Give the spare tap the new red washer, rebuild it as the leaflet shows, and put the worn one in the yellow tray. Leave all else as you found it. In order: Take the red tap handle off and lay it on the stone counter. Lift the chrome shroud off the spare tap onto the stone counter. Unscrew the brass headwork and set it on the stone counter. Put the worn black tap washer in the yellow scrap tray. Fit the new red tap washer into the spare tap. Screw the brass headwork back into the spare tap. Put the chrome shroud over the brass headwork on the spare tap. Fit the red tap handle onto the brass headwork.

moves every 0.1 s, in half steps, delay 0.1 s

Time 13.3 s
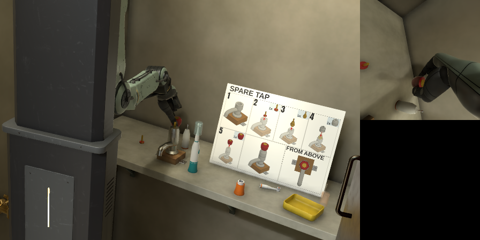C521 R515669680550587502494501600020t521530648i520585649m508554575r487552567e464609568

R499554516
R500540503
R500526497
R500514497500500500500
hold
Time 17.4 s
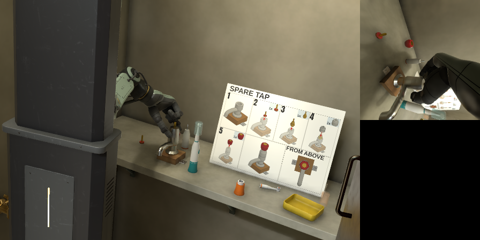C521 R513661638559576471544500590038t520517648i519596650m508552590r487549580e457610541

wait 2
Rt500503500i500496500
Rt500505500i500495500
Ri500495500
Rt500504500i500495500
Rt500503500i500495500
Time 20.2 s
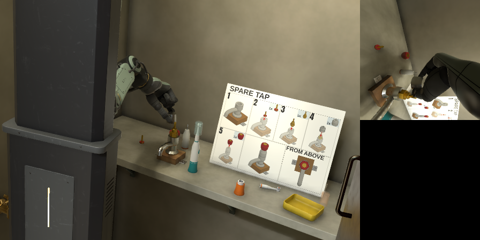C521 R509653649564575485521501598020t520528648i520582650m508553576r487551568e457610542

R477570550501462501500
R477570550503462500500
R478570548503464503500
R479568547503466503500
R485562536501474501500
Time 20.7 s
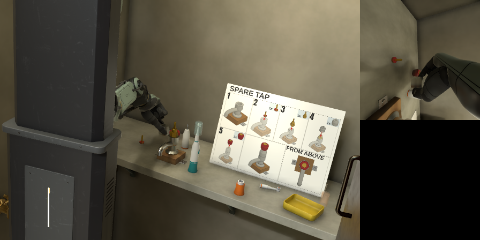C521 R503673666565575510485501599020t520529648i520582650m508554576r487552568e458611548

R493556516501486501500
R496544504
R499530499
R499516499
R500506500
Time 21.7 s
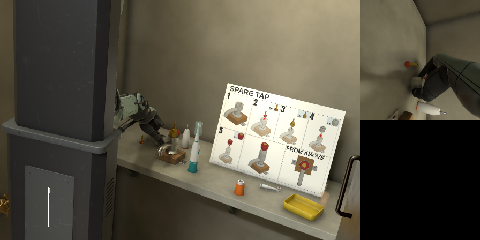C521 R502684668564575514479500598019t519529648i520581650m508554576r487552568e458611551

R500502500500502500500t500499500i499501500
R500502500500504500500
Rt500499500i500501500
R499500501500502500500t500499500
R500500500500502500500t500495500i500505500m500500501r500500501
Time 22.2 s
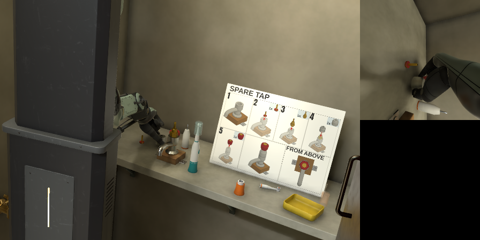C521 R502684668564576513480500598023t519527649i520584650m508554576r487552568e458611552

R500500500500502500500t500491500i499509500m500499506r500498505
R494490497500504500500t500493500m500500507r500497508
R484470496i500505500m500500507r500497508
R483454492501506504500m500500507r500499506
R488448483504516510500m500499506r500500504
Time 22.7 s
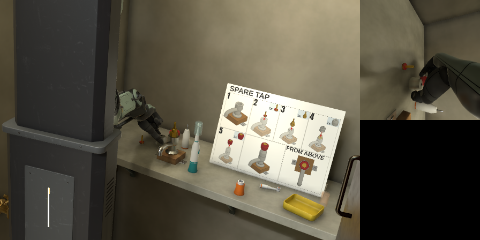C521 R500680668564576512483499599035t519519649i519593650m508553584r487549576e458611550

R500454475506526514500
R511466474507530518500
R518476476507530518500m500500501
R521478476507532518500
R521478473507532518500
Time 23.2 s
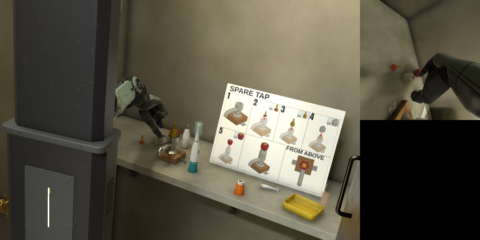C521 R501670661553584502509492599035t519518649i520593650m508552589r487549579e457610545

R521478473507532518500
R521478473507532518500
R519476474507532518500
R521478473507530518500
R521478473507530518500
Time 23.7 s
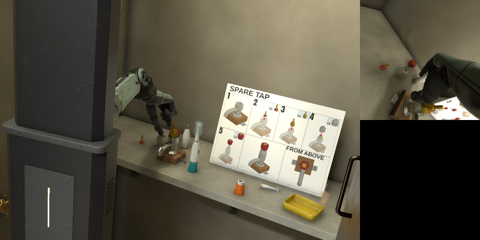C521 R506664653536593496540489591035t519518649i520593650m508552590r487549579e456610542

R521478473507532518500
R518476473507532518500
R519478471506532517500
R521478473506532517500
R522478471507530518500
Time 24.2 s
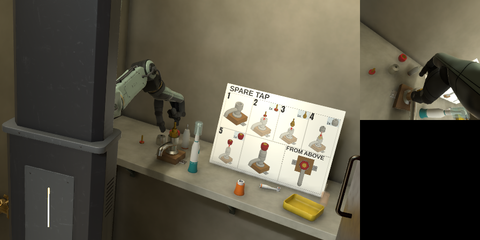C521 R510658645518598495567492574035t519518649i520593650m508552590r487549579e455610541

R522478471507530518500
R518490473506530517500
R514510477506524514500
R510526484503516508500
R504534493501508504500
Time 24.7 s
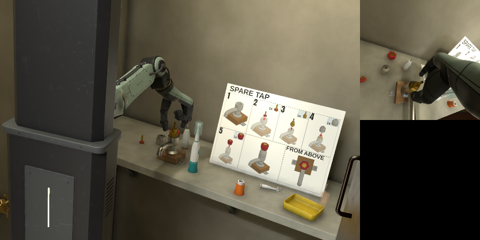C521 R515658638501600500584499553035t519518649i520593650m508552590r487549579e453610541

R501528499
R500514500
hold
hold
Rt500502500i500499500
R500500500500498500500t500505500i500496500
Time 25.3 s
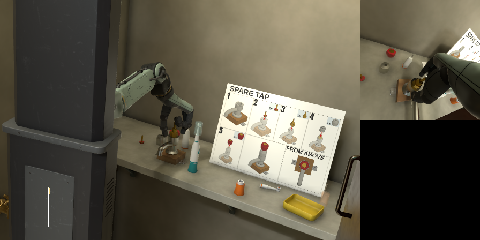C521 R515661637500600500585500553035t519518649i520593650m508552590r487549579e453610540

R500500500500496500500
Rt500504500i500495500
R500498500500498500500t500504500i500496500
R501498501500496500500i500496500
Rt500504500i500496500
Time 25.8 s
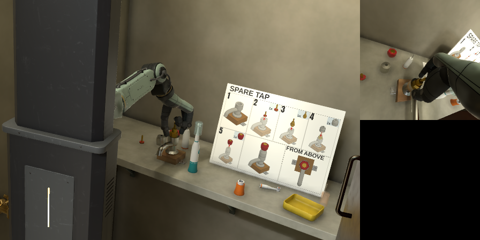C521 R515661638500600500584500555026t519525649i520587650m508552590r487549579e453610540

R500500500500498500500t500504500i500496500
R500502500500498500500t500504500i500496500
R500500500500496500500t500504500i500496500
Rt500504500i500496500
R500500500500498500500t500504500i501496500
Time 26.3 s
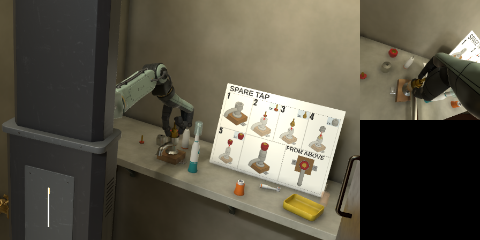C521 R515661638500600500582500557018t520530649i520582650m508552590r487549579e453610540

Rt500504500i501496500
R500500500500494500500t500504500i501496500
R500500500500478500500t500501500i500496500
R500500500500462500500t500499500i500496500
R500500500500454500500t500509498i500493498
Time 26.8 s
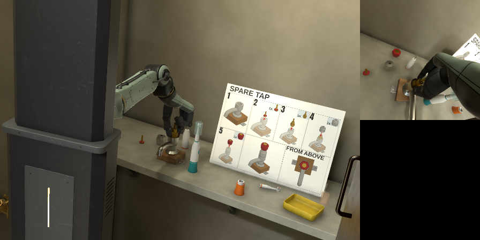C521 R515661638500600500574500567012t520533649i521577650m508552590r487549579e452610540

R500500500500452500500t502527491i504476491m500500497r500500497
R500500500500450500500t504542482i508462481m500499496
R500498503500448500500t503545479i509457478r500500496
R499498504500446500500t501545479i509457477m500500496r500500497
R497498503501446501500m500500496r500500497
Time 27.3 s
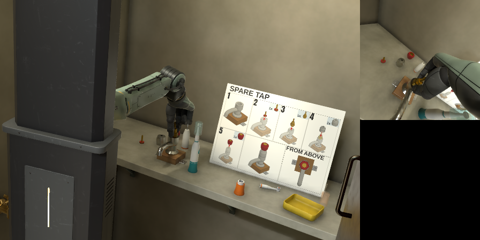C521 R515661638501600500536500593008t523536648i521575650m508551586r487549575e452610542

R500498503501442501500m500500496r500500497
R501498501500436500500m500500496r500501497
R501498501500432500500
R500498503500426500500t508544479i508458478m500500496r500501497
R501498504499418499500
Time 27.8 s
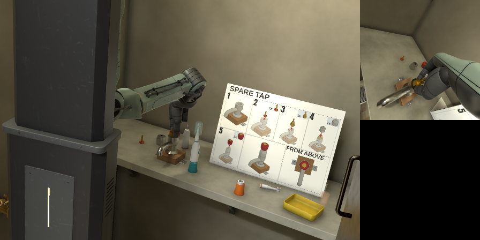C521 R514661638500600501477499597008t516536648i521574649m508552580r487550571e460611552

R501498504499414499500m500501497r500501497
R501498504499416501500
R501498504499430501500
R500498503499446501500t511544479m500501499r500501499
R500498503499470501500
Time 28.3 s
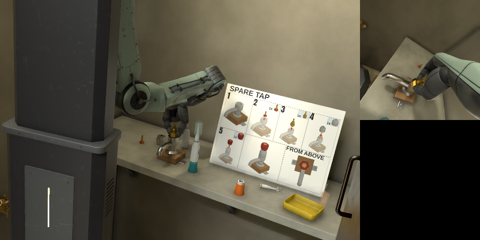C521 R514661638500600501419500558008t516537648i522575649m508553577r487551568e477608566

R499498504497490500500
hold
hold
R500500500500500500500
hold
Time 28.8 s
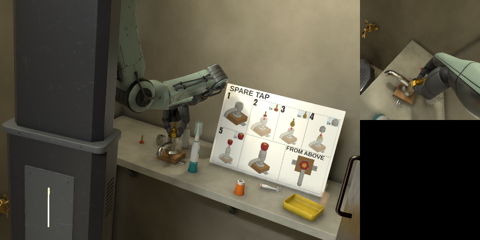C521 R514661638500600501414500550009t517536648i522575649m508554576r487552567e480606569

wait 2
R500500500500500500500
hold
Rt511544479
hold
Rt509534486i505467485
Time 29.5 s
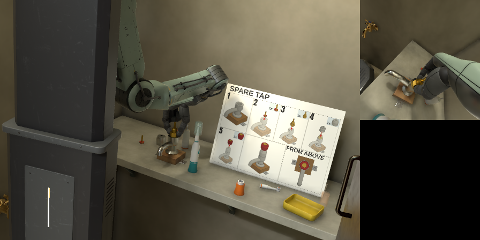C521 R514661638500600501413499550009t517537648i522575649m508554576r487552567e480606569

R499498501499502499500t503512497i501488497
R499498504t499500500i500501500
R500498503499504501500t500499500
Ri500501500
R499500501500502500500i500501500
R499500501501506499500t500499500i500503500
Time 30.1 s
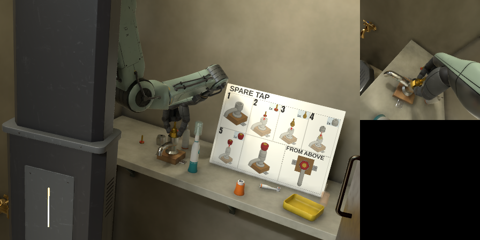C521 R514661638499600500415499552013t517533648i522577650m508554576r487552567e480606569

R500500500500522500500t500493500i498507500m500499504r500499503
R499500499500542500500t501491500i498508500m500499507r500499506
R501500499500566500500t501494500i498505500m500500507r500499506
R500500497500582500500t501499500m500500507r500499507
R500500497500586500500t501501500m500500503r500499506
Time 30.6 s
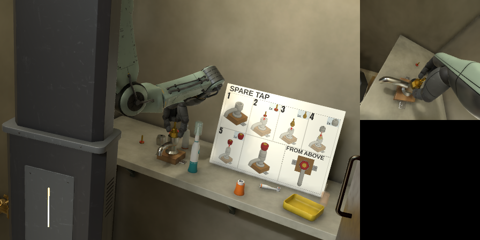C521 R515661638500600500435500576024t518526649i520585650m508553582r487551572e473609563

R500500497501584499500m500500503r500498505
R500500500501576499500t501501500m499500503
R500500500500568497500
R501500499500564497500m500500502r500500501
R501500499501560499500m500500502
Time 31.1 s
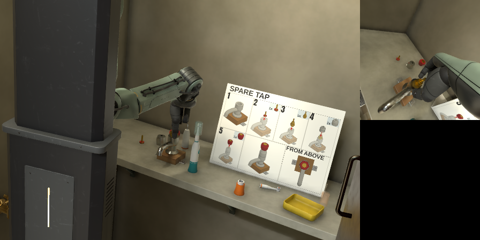C521 R515661638499600499504501600023t519527649i520585650m508553588r487548579e457611549

R499500499501554499500
R499500499500550497500
R500502500500550497500
R500502500500552500500
R499500499500550500500
